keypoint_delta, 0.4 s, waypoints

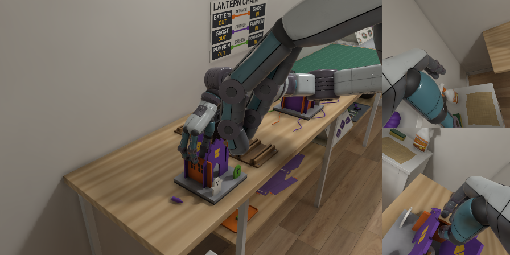R 9 551 848, -6 99 -9, -69 -11 -72, 18, tips 21 39 153, 30 78 155, 5 77 154. L 113 143 241, 0 100 0, 94 0 -34, 119, tips 21 14 152, 30 -130 154, 6 -130 154. Base. Camera 667, -1 47 88, 100 2 0

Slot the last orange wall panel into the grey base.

R510409515504500503491499503t500500500i500500500m500499500 L500500500 B500500500
